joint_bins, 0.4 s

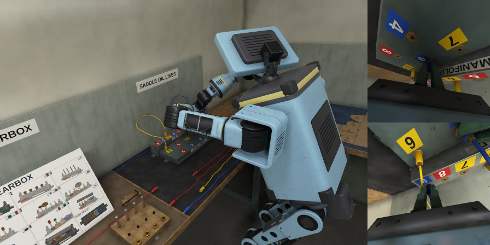R joints 128 24 -124 88 64 -57 93, 658 -176 92, 57 -14 -81, 26 97 1, 12. L joints 117 9 -115 76 94 -31 8, 597 -74 57, 29 -51 -81, 87 50 0, 12. Torso joints 425. Base. Camera -248 944 760, 60 -67 -44, -77 -63 -8

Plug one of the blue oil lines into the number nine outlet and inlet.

131 129 129 132 126 126 130 1 132 130 129 133 125 130 133 0 127 128 128 128
